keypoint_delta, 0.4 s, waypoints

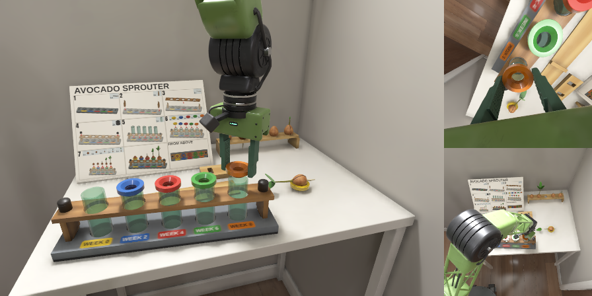R 33 266 486, 0 100 0, -85 0 52, 53. Base. Camera 402, 0 40 92, 100 1 0

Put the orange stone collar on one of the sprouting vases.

R499510500492500506512501494
